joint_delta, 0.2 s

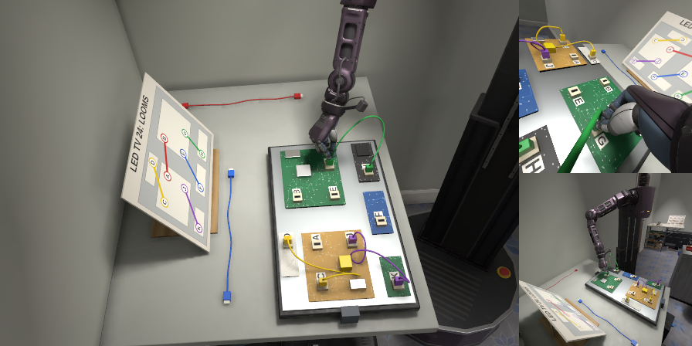R joints -31 69 -26 89 -30 -7 132, 270 -404 100, 5 34 -94, 91 -40 -10, 0, tips 13 33 105, 14 44 106, 5 38 52, -8 36 47, -18 35 43. Torso joints 923. Base. Camera 1019 -71 1040, -50 -38 -78, -55 83 -6

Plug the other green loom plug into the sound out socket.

R513491487487500505496500t502521492i503479491m500500500r500499500l500500500 B500500500
